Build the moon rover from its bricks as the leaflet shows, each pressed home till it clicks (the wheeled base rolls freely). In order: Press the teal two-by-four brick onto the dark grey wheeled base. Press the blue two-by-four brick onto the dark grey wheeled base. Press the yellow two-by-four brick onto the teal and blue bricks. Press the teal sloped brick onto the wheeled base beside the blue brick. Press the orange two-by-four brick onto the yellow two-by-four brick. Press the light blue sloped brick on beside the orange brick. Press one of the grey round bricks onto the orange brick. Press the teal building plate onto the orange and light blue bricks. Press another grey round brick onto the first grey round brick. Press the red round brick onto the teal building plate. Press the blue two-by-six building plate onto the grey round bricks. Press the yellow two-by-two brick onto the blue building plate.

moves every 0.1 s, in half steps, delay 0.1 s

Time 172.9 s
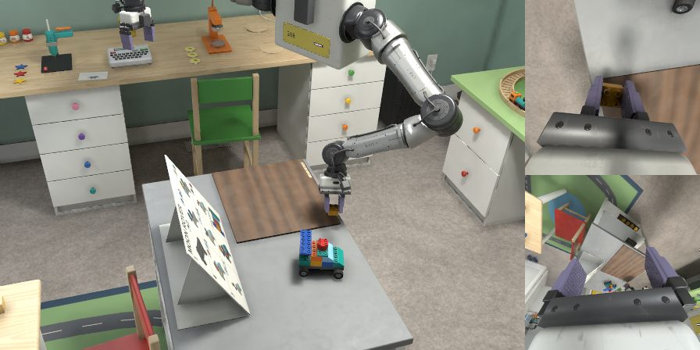C536 R400696694503599489551508585094e412670777 L556784590499591458400500502030e628704601

L462450425
L457454416500502500500
L453458414500504500500
L453460411
L453462411498504501500
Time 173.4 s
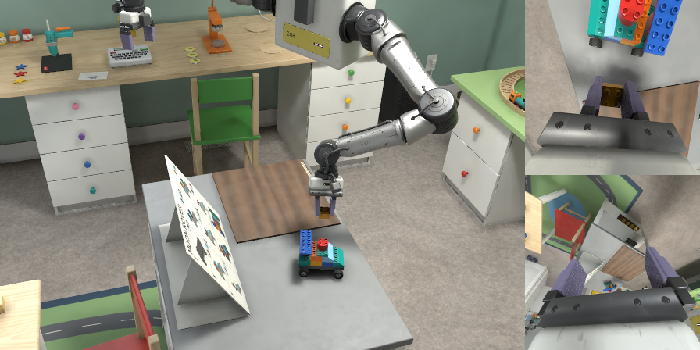C536 R400696694503599489551508585094e412670777 L544773567498591458400499504030e621700596

L454462413
L456466414500502500500e457490484
L458472420501502502500e452490483
L468484438
L478498459
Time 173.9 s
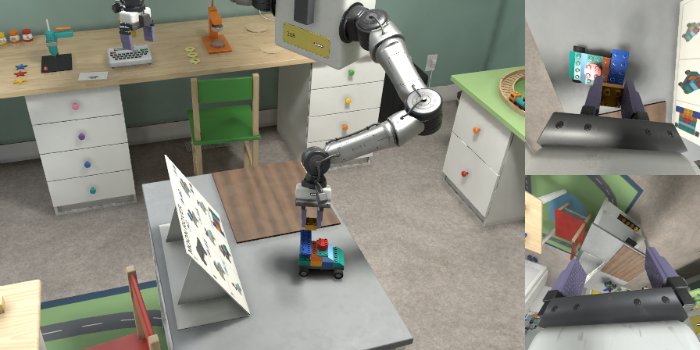C536 R400696694503599489551508585094e412670777 L534766547496591459400499506030e610698592

L489510478
L495516491
L500514497
L500508500
L500504500
